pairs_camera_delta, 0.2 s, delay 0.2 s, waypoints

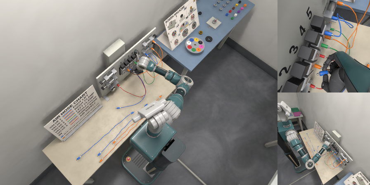R -63 -167 1682, -74 38 56, 50 -24 83, 0, tips 10 36 105, 20 55 107, 6 45 63, -11 43 56, -22 42 51. Base. Camera 1702, 4 -39 -92

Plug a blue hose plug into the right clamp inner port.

position x=-1 y=-1 z=+0 rotation rx=+0.3 ry=-0.2 rz=-0.2 thumb thumb_x=+6 thumb_y=+3 thumb_z=-1 index index_x=+0 index_y=-5 index_z=-3 middle middle_x=+0 middle_y=+0 middle_z=-1 ring ring_x=+0 ring_y=+1 ring_z=-1 little little_x=+1 little_y=-1 little_z=+2 | base forward=+0 left=+0 turn_left=+0.0
